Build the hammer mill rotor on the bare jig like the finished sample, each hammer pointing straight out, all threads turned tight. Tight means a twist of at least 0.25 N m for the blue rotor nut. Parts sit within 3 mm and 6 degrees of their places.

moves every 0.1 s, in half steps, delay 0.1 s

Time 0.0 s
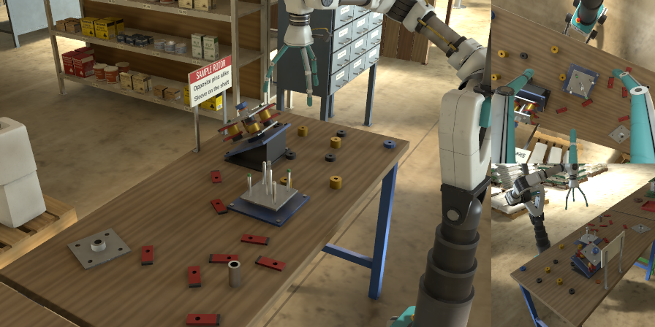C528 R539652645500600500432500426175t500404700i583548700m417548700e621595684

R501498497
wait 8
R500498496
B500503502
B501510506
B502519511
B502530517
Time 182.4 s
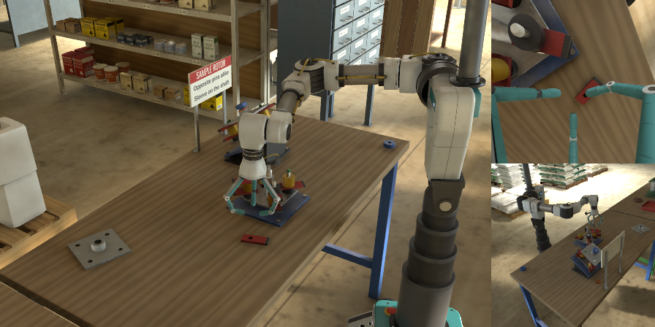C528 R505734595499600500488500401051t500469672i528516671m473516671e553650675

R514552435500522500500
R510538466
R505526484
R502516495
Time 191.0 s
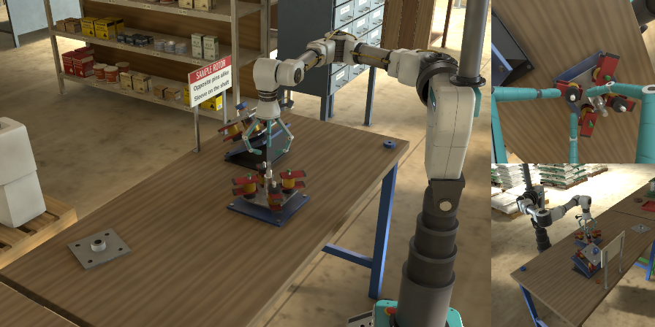C528 R516713657502600499490499400050t500469671i527516671m473516671e581641722

R460510532502512504500
hold
hold
hold
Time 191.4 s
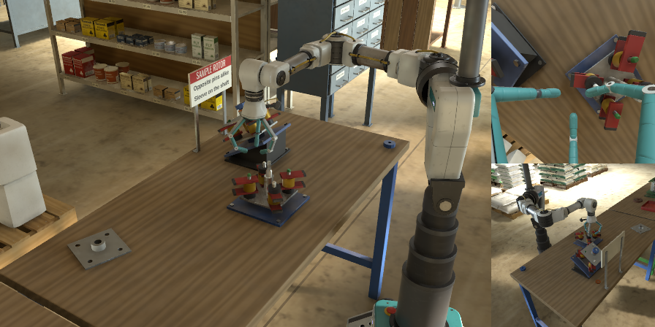C528 R507716664500600500481500402051t500468672i527516671m473516671e579642721

hold
hold
B502501501
R501496497 B507506505
B515514510
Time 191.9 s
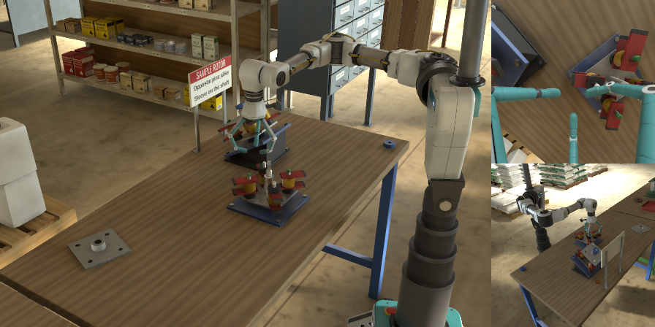C528 R507716664500600500481500402051t500468672i527516671m473516671e579642721

B523523515
B530530520
B536536524
B541540527
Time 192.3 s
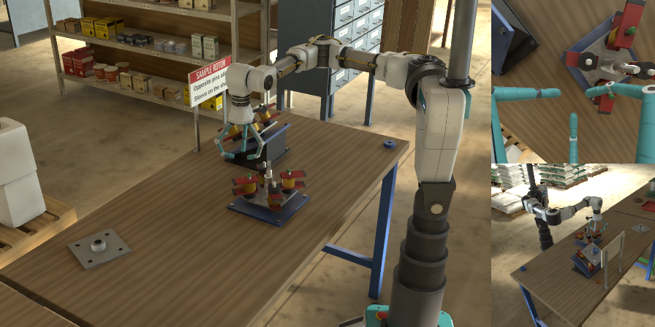C528 R494716651500600499485499401051t500468672i527516671m473516671e563642710

B545543530
B547546532
B549547533
B548547533
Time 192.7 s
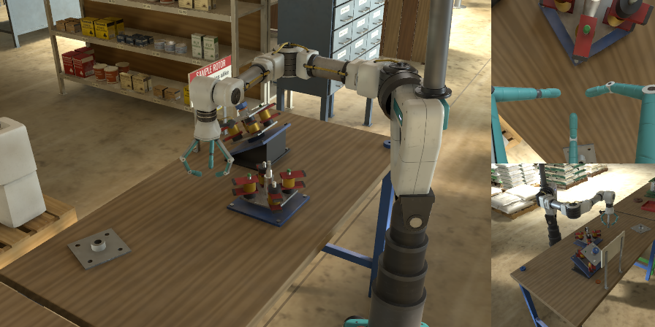C528 R472716626500600500492500400051t500468672i527516671m473516671e532642687

B546545532
B543542530
B540538527
B535533523
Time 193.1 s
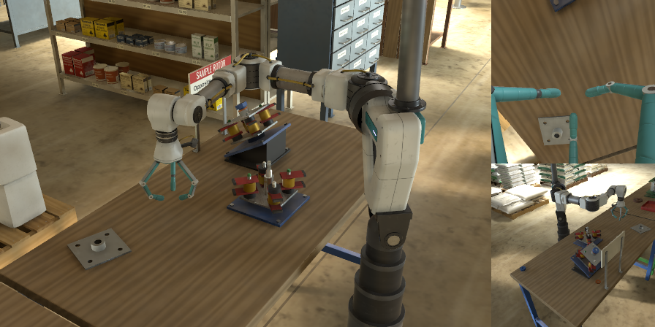C528 R444716589500600500503500400051t500468672i527516671m473516671e502642661

B528527519
B521520514
B513513509
R504498503
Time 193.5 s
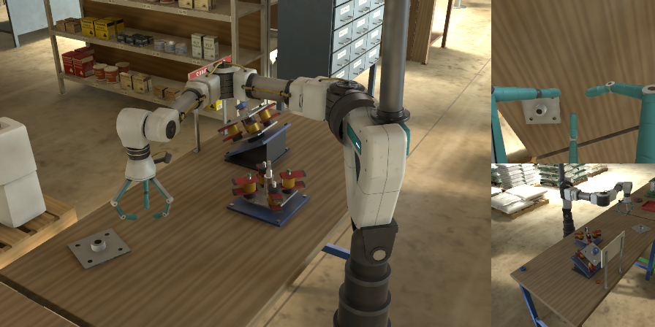C528 R431716567500600500509500400051t500468672i527516671m473516671e485642643

hold
hold
hold
hold
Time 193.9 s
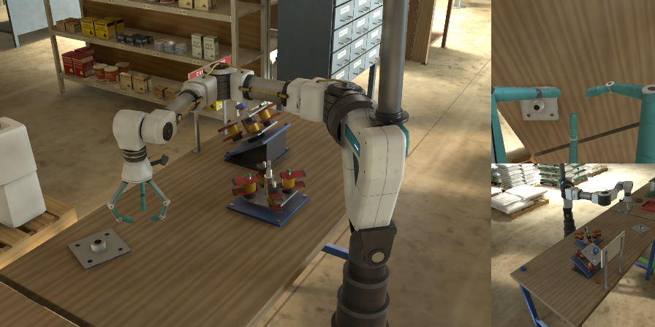C528 R430716566500600500509500400051t500468672i527516671m473516671e483642642

hold
hold
hold
hold
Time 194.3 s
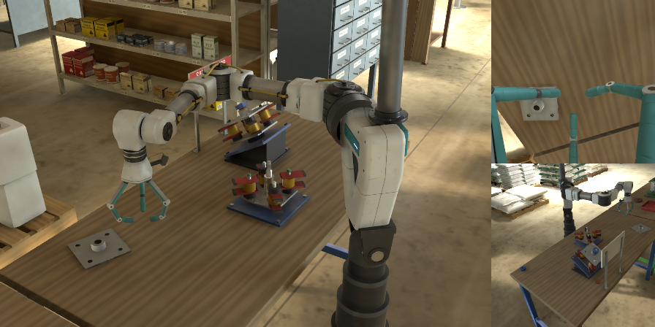C528 R430716565500600500510500400051t500468672i527516671m473516671e483642641

hold
R483508506500506500500
R460520514500514500500
R426536526500526500500
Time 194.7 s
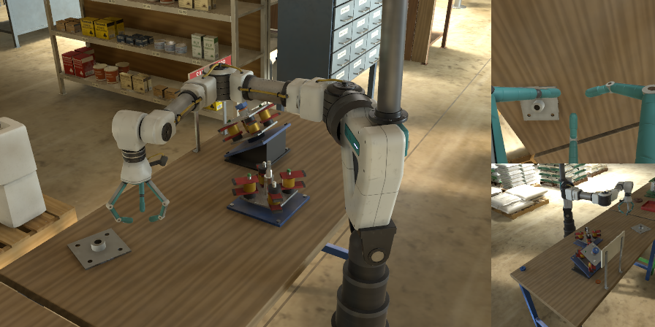C528 R428716566500600500508500400051t500468672i527516671m473516671e483642641

R399550535500534500500
R381560545501542502500
R373564546501546502500e474530439
R376566547501544502500e470530428
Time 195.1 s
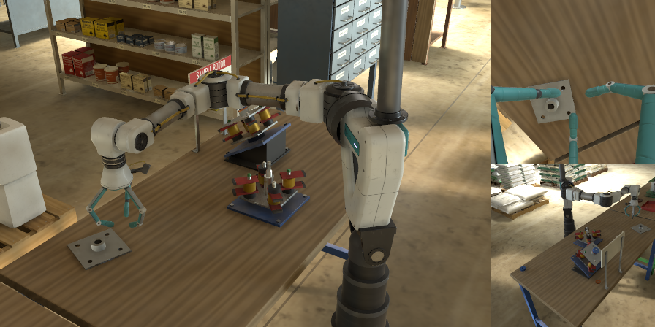C528 R415723570501600500493500400051t500468672i527516671m473516671e480646636

R388564544501538502500
R415556532501526502500
R447548520502516504500
R473534509
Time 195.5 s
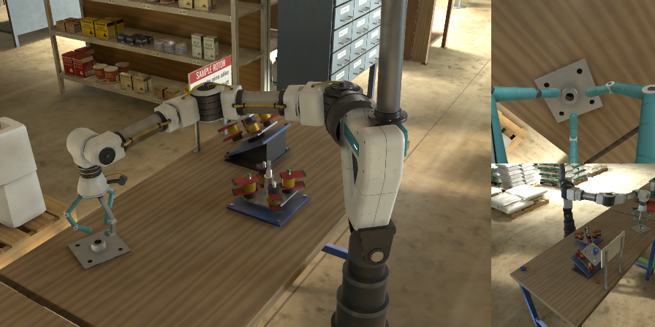C528 R395735578501600499470500405051t500468672i527516671m473516671e475651624

R491524505
R498514501
hold
hold
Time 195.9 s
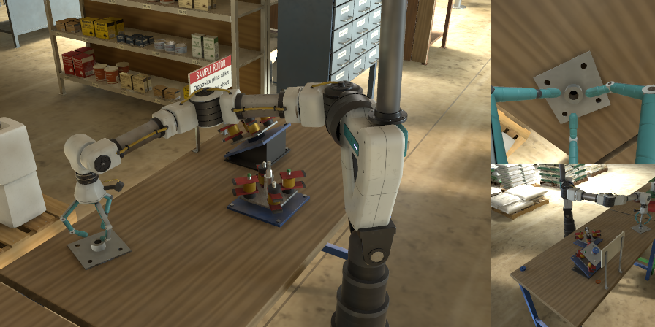C528 R393739579500600500468500405051t500468672i527516671m473516671e475653621

hold
R501522497t500502496i499499496m501499496
R501546497t500504498i496497498m504497498
R501562497t500501497i499499497m501499497
R501558497t500503498i496498498m504498498
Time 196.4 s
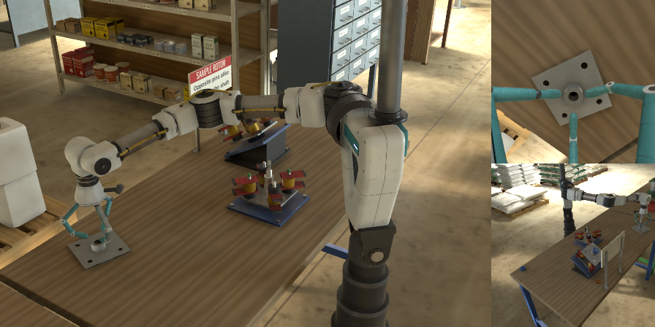C528 R392742579500600500468500405047t500470669i525515669m475515668e475655620

R501538497t500499499i502501499m498501499
R504520498i502501500m498501500
hold
hold
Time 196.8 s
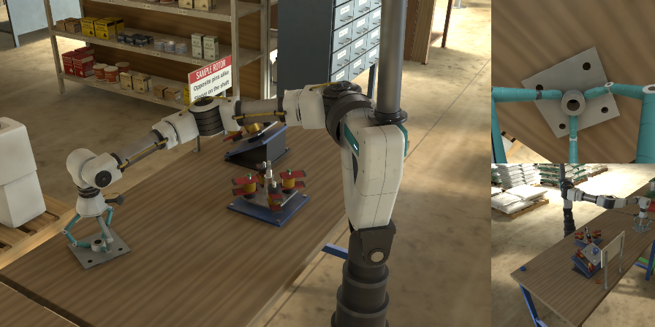C528 R392750578500600500468500405046t500471668i525514667m475515667e475659617

hold
hold
Rt500505500i496498500m504498500
hold
Rt500505500i496498500m504498500
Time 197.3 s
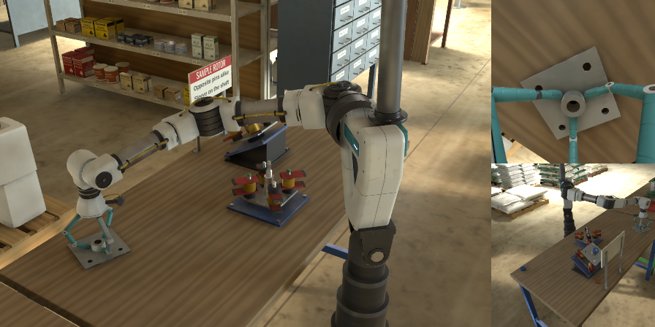C528 R392751578500600500468500405042t500473668i524514667m476514667e475659618

Rt500505500i496498500m504497500
Rt500505500i496498500m504497500
Rt500500499i500500499
Rt500508495i491495495m508495496
Rt500515491i483490490m516491491
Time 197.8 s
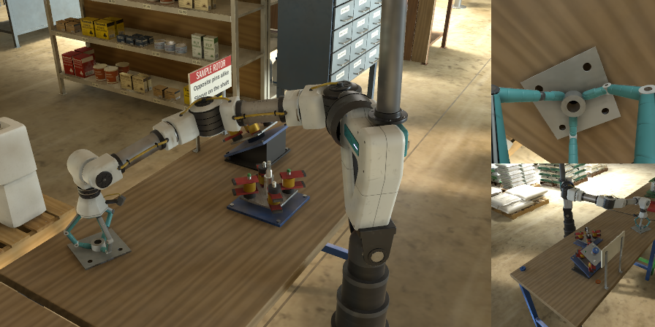C528 R392750578500600500468500405035t500477668i522512668m480512668e475659618

Rt500516491i482490490m516491490
Rt500514492i483490491
Rt500514493
hold
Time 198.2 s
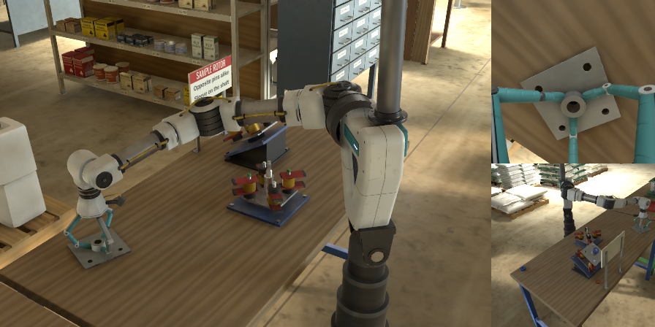C528 R392751578500600500468500405033t500478666i521512667m480511667e475660618

R504484496i482490490m517490490
R510468493t500517491i480488489m519489488
R527444477500496500500t500518490i478487487m522488486e501470520
R554418457500490500500t500519489i477486485m523487485
R581396434500484500500
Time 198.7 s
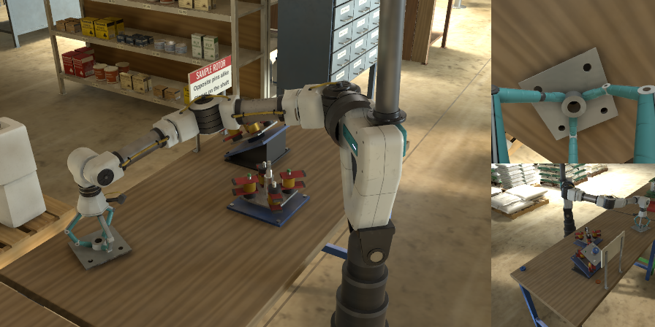C528 R394747577500600500469500405032t500479666i520512668m480512667e475658620

R601394420500476500500t500518490
R610394413500470500500
R616398410500466500500e506458526
R618400409500462500500e504460516
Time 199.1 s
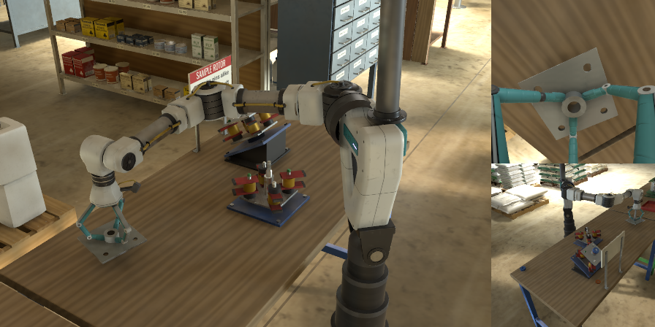C528 R409732565499600500482500402032t500479666i520512668m480512667e477651627

R617402407500460500500e500456504
R617404407499460498500e495458494
R618404406501462497500t500517491m524487484e492458484
R617406407501466497500e491458478
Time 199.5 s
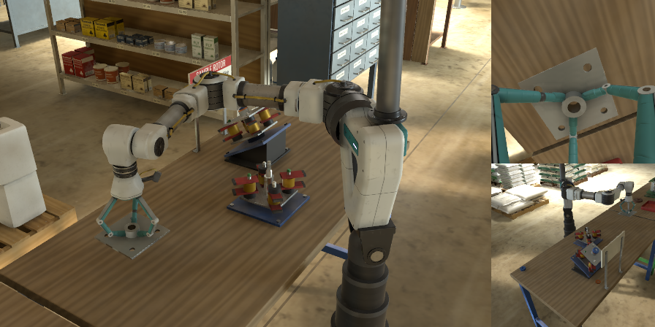C528 R427718551499600500503500400032t500479666i520512668m480512667e477644629

R614408411501470497500e490460471
R601418420499476498500e490460467
R580434437500484500500e492466471
R554452457500490500500e495478480
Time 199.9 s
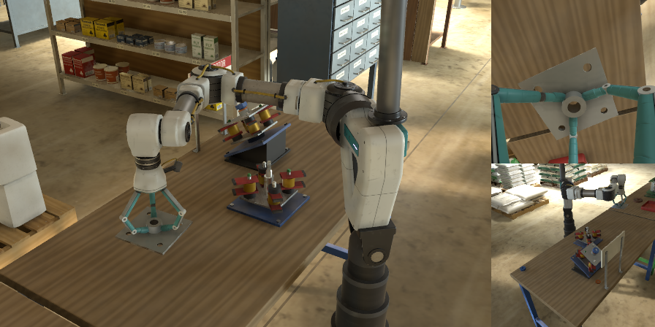C528 R444705538500600500519500402032t500479666i520512668m480512667e475638625

R531470477e497488490
R515482490e500498500
hold
Rt500517492i477486483m525488483
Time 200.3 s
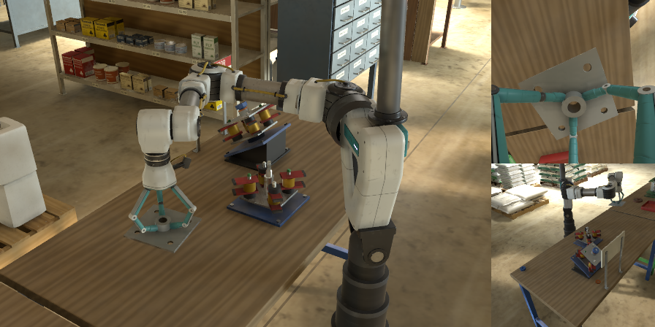C528 R449702534500600500522500402032t500479666i520512668m480512667e475635622

hold
hold
B499498499
B494491494
